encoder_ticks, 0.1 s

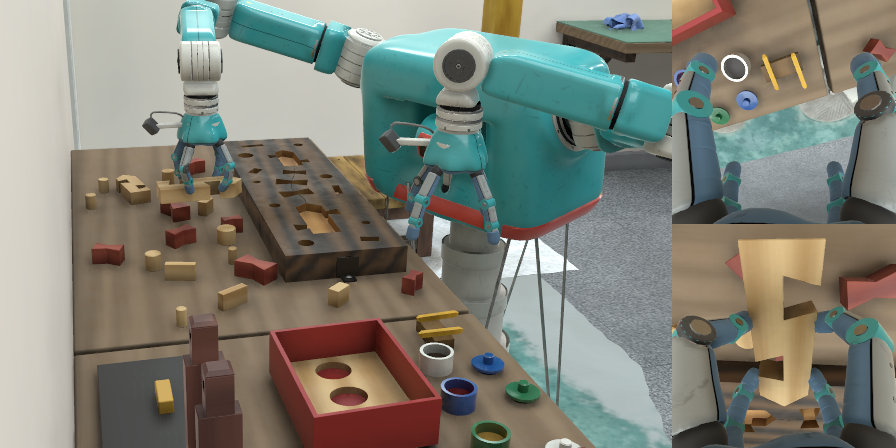R joints 102 67 -91 108 -76 79 36, 459 -259 99, 0 0 -100, -92 -39 0, 65, tips 0 -40 122, 38 0 122, 0 39 123, -39 0 123. L joints 84 76 -55 113 -75 101 -31, 419 281 182, 0 0 -100, 0 -100 0, 126, tips 0 73 123, 73 0 123, 0 -73 123, -73 0 123. Torso joints 317. Base. Camera 1280 1009 599, -62 -69 -36, -75 66 3
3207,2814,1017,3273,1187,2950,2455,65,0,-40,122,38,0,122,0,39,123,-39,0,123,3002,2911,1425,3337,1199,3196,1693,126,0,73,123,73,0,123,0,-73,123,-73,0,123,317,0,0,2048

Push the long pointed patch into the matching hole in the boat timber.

3208,2795,1041,3337,1180,2953,2350,50,0,-6,108,-9,1,96,1,-8,96,8,1,97,3002,2911,1425,3337,1199,3195,1693,126,0,73,123,73,0,123,0,-73,123,-73,0,123,317,0,0,2048
